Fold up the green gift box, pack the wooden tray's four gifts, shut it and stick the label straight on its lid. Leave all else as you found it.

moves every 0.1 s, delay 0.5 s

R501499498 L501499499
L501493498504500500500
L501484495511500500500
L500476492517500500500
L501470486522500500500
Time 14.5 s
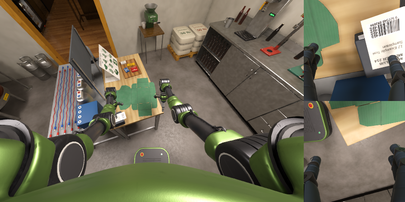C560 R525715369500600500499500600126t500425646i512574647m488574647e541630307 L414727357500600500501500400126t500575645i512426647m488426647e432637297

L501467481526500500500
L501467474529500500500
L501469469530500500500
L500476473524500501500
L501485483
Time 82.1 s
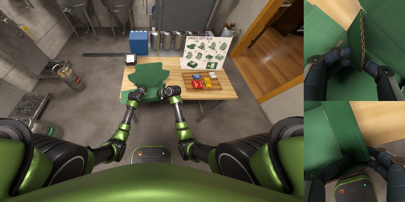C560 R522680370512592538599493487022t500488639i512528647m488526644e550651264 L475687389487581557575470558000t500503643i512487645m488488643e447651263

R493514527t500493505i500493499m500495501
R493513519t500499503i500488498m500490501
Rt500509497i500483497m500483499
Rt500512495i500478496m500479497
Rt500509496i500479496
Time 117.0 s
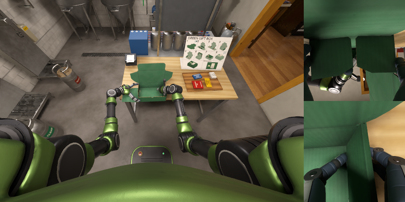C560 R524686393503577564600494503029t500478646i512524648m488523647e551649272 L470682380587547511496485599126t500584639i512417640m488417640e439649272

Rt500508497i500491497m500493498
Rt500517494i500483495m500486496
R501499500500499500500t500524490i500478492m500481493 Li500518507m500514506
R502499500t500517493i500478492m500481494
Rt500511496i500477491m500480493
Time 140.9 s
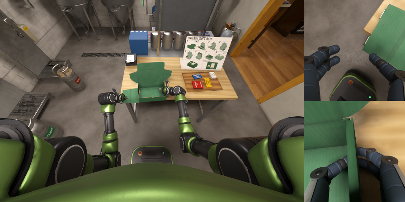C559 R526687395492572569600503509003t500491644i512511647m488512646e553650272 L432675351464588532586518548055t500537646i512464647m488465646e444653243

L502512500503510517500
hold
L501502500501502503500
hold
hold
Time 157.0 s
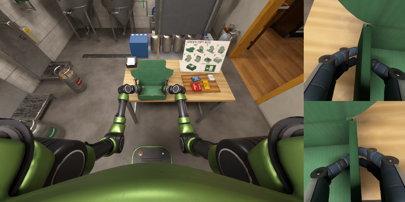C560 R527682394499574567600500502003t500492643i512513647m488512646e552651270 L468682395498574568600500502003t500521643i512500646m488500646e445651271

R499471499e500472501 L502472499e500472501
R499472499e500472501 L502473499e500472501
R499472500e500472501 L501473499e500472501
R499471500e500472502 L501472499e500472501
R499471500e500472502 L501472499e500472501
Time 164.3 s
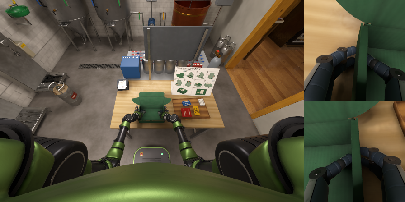C560 R526727354499574567600500502013t500488644i512518647m488518647e555652237 L468727356498574567600500502013t500524644i512495647m488495647e442652238

R542476488487500500500m500516500 L483469496509518503500t500494500i500501501
R558490501482501500500 L477480514513525504500
R565496507479500499500 L474484522514528504500
R568499508478500499500 L474485524515529504500
R569498507478500499500i500501500 L474485525515529504500
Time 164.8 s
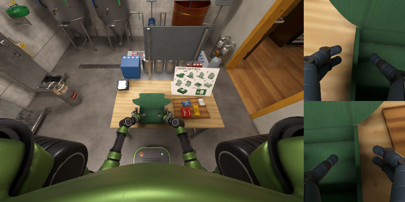C559 R527711342499574567600500502074t500455646i512546647m488546647e558649222 L469711343499574568600500502052t500538646i512468646m488468646e440649223

R569498506478501499500 L473485525515529504500
R568499507478501499500 L473485526515529504500
R563509514477500499500 L473484526515529505500
R556520523476500499500 L473484527515529505500
R550531529476499499500 L473484528515529505500
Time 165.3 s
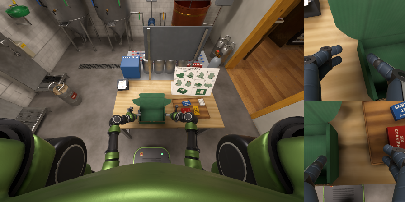C560 R550705339498589546600501503107t500437646i512561647m488562647e550651232 L460700347522561576594508467046t500532646i512469647m488469646e448651228

R543535529478499499500 L474486526513528504500
R529527520485500499500 L482489518509520503500
R515515510492500499500 L490493509
hold
R501501498
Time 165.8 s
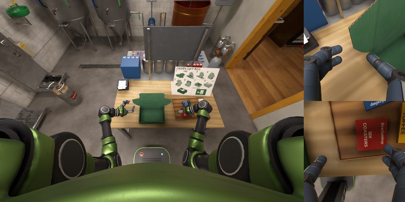C560 R575709344499599517600501502108t500437646i512562647m488562647e560652260 L450694358550546573572525435046t500532646i512469647m488469646e441653252

hold
hold
hold
hold
hold
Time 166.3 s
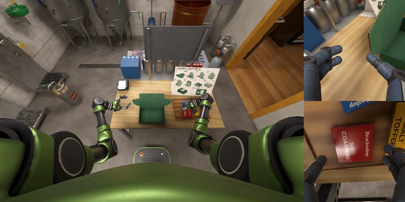C560 R585718349499600499600501503108t500437646i512562647m488562647e566648273 L445690363564541565556534424046t500532646i512469647m488469646e436651262

R499504499
R498511500
R498517500
R499520500
R500520500
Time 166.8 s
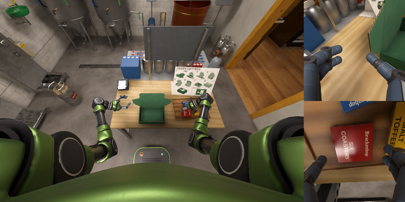C560 R585718350500600500600500503108t500437646i512562647m488562647e566648273 L445690364564541565556534424046t500532646i512469647m488469646e436651263

R500518499
R500513499
R500508499
hold
hold
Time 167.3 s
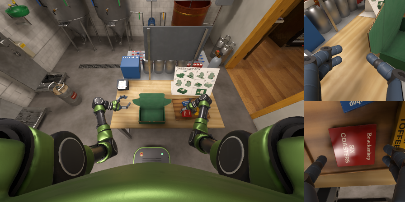C560 R584723350500600500600500503108t500437646i512562647m488562647e567648275 L445690364564541565556534424046t500532646i512469647m488469646e436651263

hold
Rt500503500i500496500m500497500
Rt500504500m500496500
Ri500496500
Rt500504500i500495500m500496500
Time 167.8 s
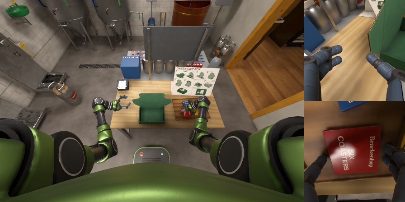C560 R584728350500600500600500503108t500437646i512562647m488562647e567647276 L445690364564541565556534424046t500532646i512469647m488469646e436651263

Rt500504500i500495500m500496500
Rt500504500i500495500m500496500
Rt500504500i500495500m500495500
Rt500504500i500495500m500495500
Rt500504500i500495500m500495500
Rt500499500i500499500m500495500
Rm500495500
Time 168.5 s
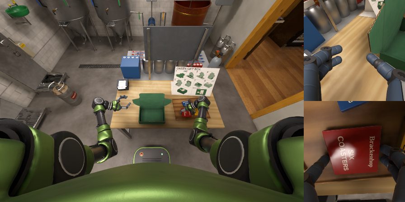C560 R584728350500600500600500503093t500445646i512554646m488556647e567647276 L445690364564541565556534424046t500532646i512469647m488469646e436651263

Rt500501500i500499500m500499500
Rt500509500i500494500m500496500
Rt500516500i500489501m500491501
Rt500520499i500485500m500487500
R500496499t500518500m500486501
R499489498t500518499i500483500m500484500
R496471495502500500500
R492454489506500500500
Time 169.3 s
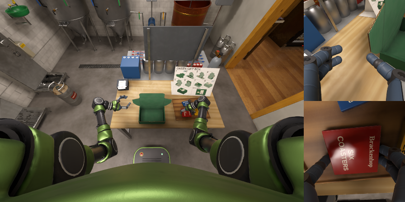C560 R584728350500600500600500503087t500448645i512552646m488552646e567647276 L445690364564541565556534424046t500532646i512469647m488469646e436651263

R483447476511501500500
R474450465516501500500
R462459462516501500500
R453469467514501500500
R442481480
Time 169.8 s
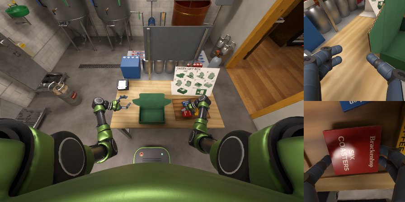C560 R583721349500600502600500503086t500449645i512552646m488552646e565649271 L445690363564541565556534424046t500532646i512469647m488469646e436651262

R434492491501500501500
R430497499497500501500
R428500502495500501500
R428500502495500501500
R427500501495500501500
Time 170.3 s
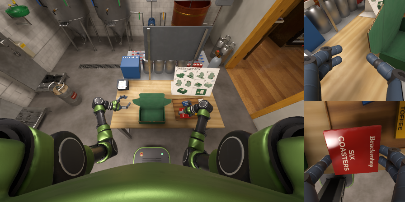C560 R568705338501598521600499501086t500449645i512552646m488552646e553653247 L445690364564541565556534424046t500532646i512469647m488469646e436651264

R427500501495500501500
R427500501494500501500
R428504502493500501500
R429509502492500501500
R435519503492501501500
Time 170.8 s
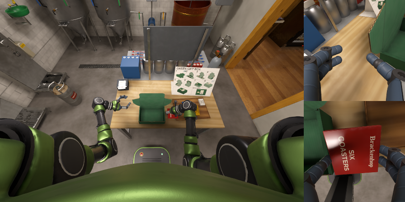C560 R539705338501599515600499501085t500449645i512552646m488552646e554653243 L445690364564541565556534424046t500532646i512469647m488469646e436651263

R443529502492501501500
R459545501494500501500
R475555500
R489549499
R497535498
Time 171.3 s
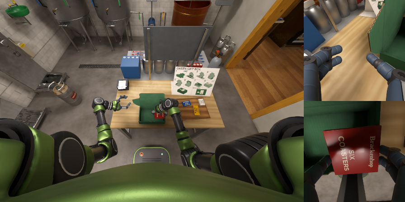C560 R512707339501600506600499501085t500449645i512552646m488552646e553653251 L445690364564541565556534424046t500532646i512469647m488469646e436651263

R500520499
R501511499
hold
hold
hold
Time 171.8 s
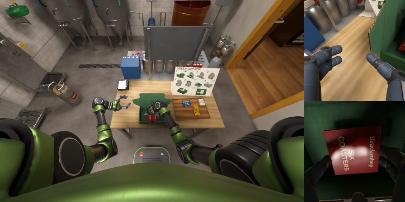C560 R499726339501600499600499501085t500449645i512552646m488552646e548652261 L445690364564541565556534424046t500532646i512469647m488469646e436651263

hold
hold
hold
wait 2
R501500499t500509500i500492500m500492500
Rt500499500i500500501m500500501
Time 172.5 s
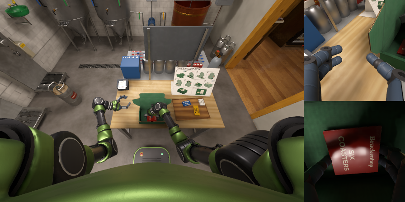C560 R499729339500600500600500501089t500447645i512553647m488553647e548651262 L445690364564541565556534424046t500532646i512469647m488469646e436651263

R501499499t500499500i500502500m500502500
Rt500498500i500503500m500503500
Rt500497500i500503500m500504500
Rt500492500i500507500m500508500
Rt500491500i500507500
Rt500494500i500505500m500504500
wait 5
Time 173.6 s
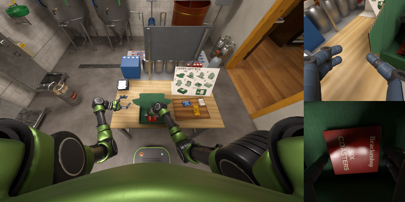C560 R499729339500600500600500501106t500438645i512561647m488561647e548651262 L445690364564541565556534424046t500532646i512469647m488469646e436651263

hold
R501495499
R501488499
R502478499
R503468500
R505460500
R506456500
R506463499
R504476498
hold
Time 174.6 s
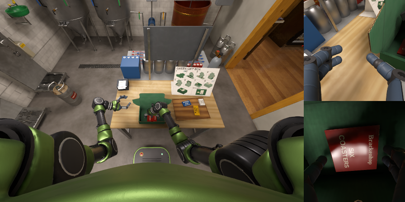C560 R499724339500600500600500501106t500438645i512561647m488561647e549652260 L445690364564541565556534424046t500532646i512469647m488469646e436651263

hold
hold
hold
R522492499504500500500t500509500i500492500m500492500
R544485498508500500500t500513500i500488500m500489500
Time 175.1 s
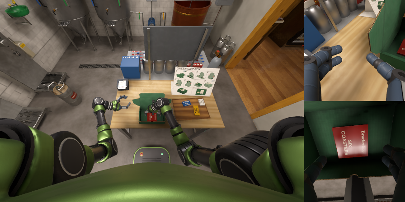C560 R501710339500600500600500501106t500438645i512561647m488561647e550652259 L445690364564541565556534424046t500532646i512469647m488469646e436651263

R562483496510501500500t500513500i500488500m500489500
R569487495509501500500t500513500i500488500m500489500
R571493495507501500500t500506500i500490500m500489500
R572497496506500500500t500506500i500495500m500495500
R572499496505500499500i500496500m500496500
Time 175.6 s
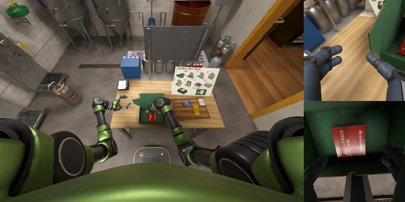C560 R507708339500600503600500501093t500445645i512555647m488555647e552652255 L445691364564541565556534424046t500532646i512469647m488469646e436651263

R572500496505501499500t500505500
R572500496505501499500t500501500m500498500
R573499496506501499500
R573499496506501499500
R572500497505501499500
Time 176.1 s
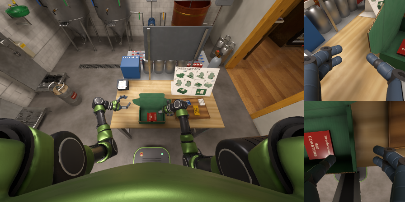C560 R535705338499599514600501500069t500457645i512543647m488543647e554653244 L445690364564541565556534424046t500532646i512469647m488469646e436651263

R570504505501501499500
R568509514497501499500
R566513523492501499500
R565515529490501499500
R564516531489501499500
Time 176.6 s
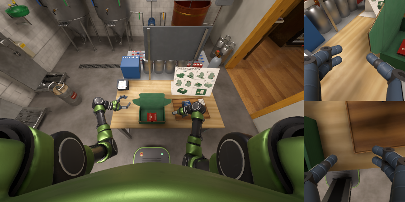C560 R564705337499598522600501499066t500458645i512541647m488542647e552653244 L445690364564541565556534424046t500532646i512469647m488469646e436651263

R563516531489501500500
R561519531489501500500
R556521529489501499500
R540517520
R521510510496501499500
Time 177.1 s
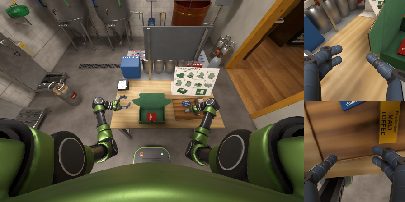C560 R591710346500599513600501498066t500458645i512541647m488541647e564651264 L445690364564541565556534424046t500532646i512469647m488469646e436651263

hold
hold
R499499498
hold
hold
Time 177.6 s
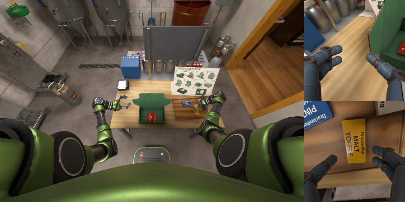C560 R611718356500600500600500496066t500458645i512541647m488541647e581640286 L444690363564541565556534424046t500532646i512469647m488469646e435651262

hold
hold
hold
R498499499
hold
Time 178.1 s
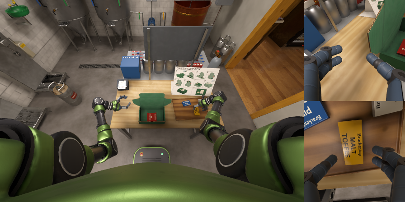C560 R612718356500600500600500496066t500458645i512541647m488541647e582639287 L445690364564541565556534424046t500532646i512469647m488469646e436651263

hold
hold
hold
R498505499
R497511499
R497517499
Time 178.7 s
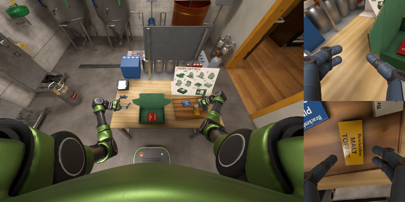C560 R611718356500600500600500496066t500458645i512541647m488541647e581640287 L445690364564541565556534424046t500532646i512469647m488469646e436651263

R498520499
R499520499
R500517499
R500512499
R500508499
hold
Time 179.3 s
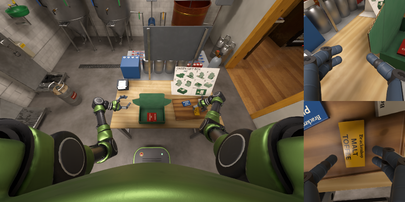C560 R611721356500600500600500496066t500458645i512541647m488541647e582639288 L445690364564541565556534424046t500532646i512469647m488469646e436651263

hold
hold
hold
Rt500504500i500496500m500496500
Rt500505500i500495500m500495500
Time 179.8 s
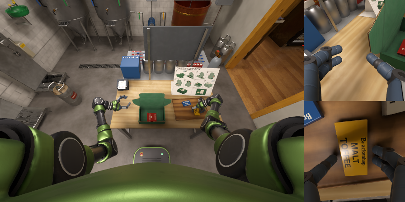C560 R611728356500600500600500496066t500458645i512541647m488541647e584637290 L445690364564541565556534424046t500532646i512469647m488469646e436651263

Rt500505500i500495500
Rt500505500i500495500m500495500
Rt500505500i500495500m500495500
Rt500505500i500495500m500495500
Rt500505500i500495500m500495500
